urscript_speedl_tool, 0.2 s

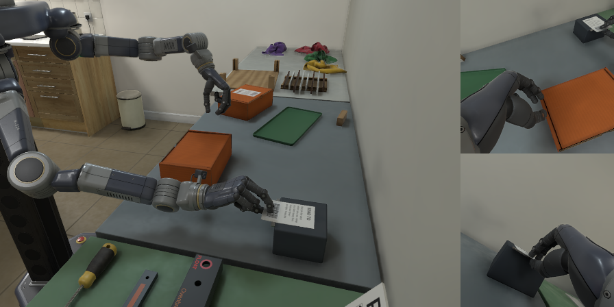R 79 458 573, 84 50 -22, 48 -87 -13, 0, tips 15 39 124, 24 53 126, 6 53 126, -10 40 58, -21 40 53. L -59 380 994, -22 90 -38, -96 -14 23, 18, tips 15 -30 125, 24 -64 125, 6 -64 125, -10 -40 66, -21 -39 59. Base. Camera 539, 0 48 88, 100 1 0

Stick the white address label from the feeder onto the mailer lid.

speedl(in_tool([-0.001, 0.009, -0.005, 0.00, 0.00, 0.00]), a=5) # right
rq_move(255) # right
set_thumb([0.000, 0.000, 0.000]) # right
set_index([0.000, 0.000, 0.000]) # right
set_middle([0.000, 0.000, 0.000]) # right
set_ring([0.000, 0.000, 0.000]) # right
set_little([0.000, 0.000, 0.000]) # right
speedl(in_tool([0.000, 0.000, 0.000, 0.00, 0.00, 0.00]), a=5) # left
rq_move(205) # left
set_thumb([0.000, 0.000, 0.000]) # left
set_index([0.000, 0.000, 0.000]) # left
set_middle([0.000, 0.000, 0.000]) # left
set_ring([0.000, 0.000, 0.000]) # left
set_little([0.000, 0.000, 0.000]) # left
set_base([0.000, 0.000, 0.00])
